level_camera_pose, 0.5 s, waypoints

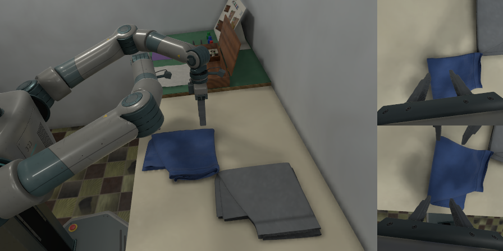R -200 691 858, 6 99 -13, 5 -13 -99, 60. L -13 690 863, -1 99 -13, 5 -13 -99, 60. Base. Camera 810, -6 64 76, 100 10 0
R450673464506599487505487401060 L497672466499599487505487401060 B500500500

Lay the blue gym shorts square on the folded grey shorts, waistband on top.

R450682471501599483506483402060 L496682471501598483505483402060
